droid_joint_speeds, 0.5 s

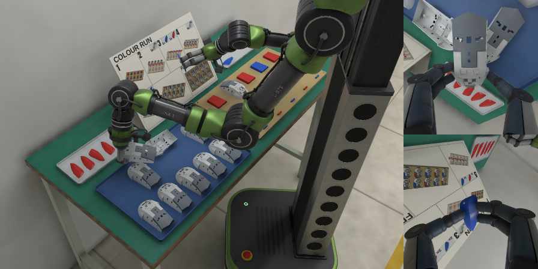R joints -13 -34 138 -28 -69 -28, 435 -183 199, 89 24 -38, 8 75 65, 17, tips 0 -18 129, 12 16 130, -12 17 130. L joints -10 18 87 -23 -100 -94, 582 135 87, 2 -31 -95, 17 94 -30, 56, tips 0 37 145, 12 -36 147, -12 -36 147. Torso joints 680. Base. Camera 292 1016 1050, 4 -71 -70, -100 -6 0

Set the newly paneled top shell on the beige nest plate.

[-0.04, 0.11, -0.12, -0.03, -0.01, 0.10, 0.88, 0.000, 0.000, 0.000, 0.000, 0.000, 0.000, 0.000, 0.000, 0.000, -0.24, -0.22, 0.22, 0.89, -0.02, 1.57, 0.68, 0.000, 0.005, 0.001, 0.000, -0.004, 0.000, 0.000, -0.005, 0.000, 0.000, 0.000, 0.000, 0.000]
